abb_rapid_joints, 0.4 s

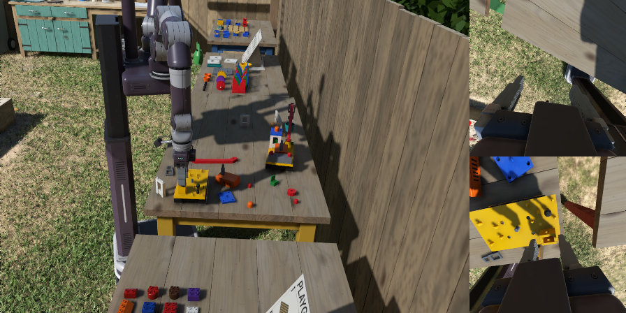R joints 88 44 42 92 -1 4 -71, 69 -506 908, 0 1 -100, -28 -96 -1, 43. L joints 66 24 28 102 0 26 -66, 207 514 1071, 0 0 -100, 0 -100 0, 94. Torso joints 884. Base. Camera -118 -1798 1677, 25 85 -46, 96 -26 4
T_ROB_R: MoveAbsJ [88.2,43.7,41.7,91.6,-1.4,3.6,-70.8], vmax, fine, tool0;
T_ROB_R: g_MoveTo 42.7;
T_ROB_L: MoveAbsJ [65.6,23.5,28.5,102.5,-0.1,25.6,-65.5], vmax, fine, tool0;
T_ROB_L: g_MoveTo 94.0;
Set_torso [884.4];
Set_base [0.0,0.0,0.0];

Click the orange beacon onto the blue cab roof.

T_ROB_R: MoveAbsJ [76.3,45.8,38.1,87.3,-0.6,9.4,-63.1], vmax, fine, tool0;
T_ROB_R: g_MoveTo 37.7;
Set_base [0.1,0.0,0.0];
